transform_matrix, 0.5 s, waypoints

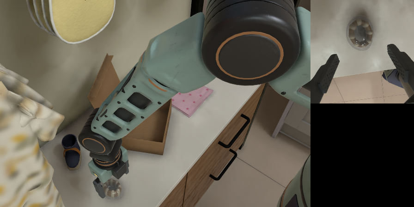R 579 -220 86, 0 0 -100, -77 -64 0, 79. Camera 530 159 819, -12 -65 -75, -98 19 -1
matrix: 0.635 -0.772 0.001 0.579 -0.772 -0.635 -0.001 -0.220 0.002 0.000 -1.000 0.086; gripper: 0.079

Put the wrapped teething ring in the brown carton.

matrix: 0.635 -0.772 0.000 0.590 -0.772 -0.635 -0.001 -0.232 0.001 0.000 -1.000 0.020; gripper: 0.073
